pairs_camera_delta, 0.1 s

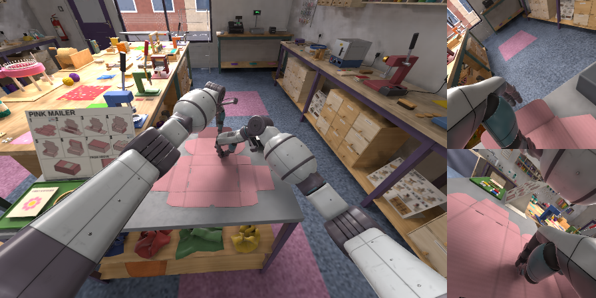R -2 28 830, -16 63 76, -95 -30 5, 0, tips 20 55 151, 30 65 155, 7 61 153. L -20 -115 966, 0 88 47, 0 47 -88, 93, tips 21 -1 153, 30 -113 155, 6 -116 154. Base. Head 0 42. Camera 603, 0 -74 -67

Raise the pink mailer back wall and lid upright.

R: position x=+7 y=+33 z=-36 rotation rx=-6.0 ry=+1.0 rz=-3.4 grip=+1 thumb thumb_x=+5 thumb_y=+27 thumb_z=-13 index index_x=-1 index_y=-22 index_z=-11 middle middle_x=+0 middle_y=-8 middle_z=-4 | L: position x=+0 y=+3 z=+2 rotation rx=-0.2 ry=+0.0 rz=+0.0 grip=-19 thumb thumb_x=+0 thumb_y=-11 thumb_z=+0 index index_x=+0 index_y=+10 index_z=+0 middle middle_x=+0 middle_y=+10 middle_z=+0 | base forward=+0 left=+0 turn_left=+0.0
